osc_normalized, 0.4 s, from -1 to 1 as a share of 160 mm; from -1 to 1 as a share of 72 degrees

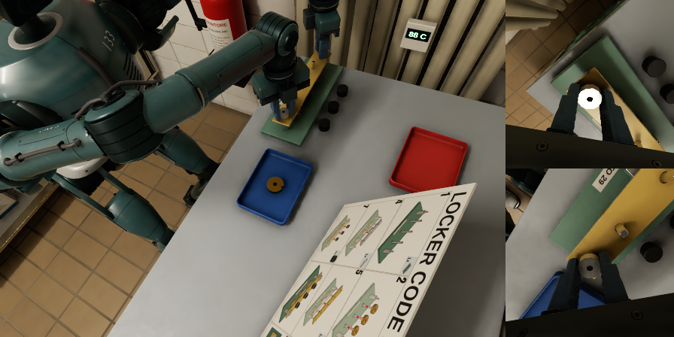R 425 172 79, 0 0 -100, 65 76 0, 23. L 434 392 79, 0 -1 -100, 57 -82 1, 25. Base. Camera 650 -254 655, -33 39 -86, 89 44 -14

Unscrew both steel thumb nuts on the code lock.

[0.004, 0.003, 0.000, -0.002, -0.005, 0.610, 0.99, 0.000, 0.000, 0.000, 0.005, 0.008, 0.620, 1.00, 0.000, 0.000, 0.000]
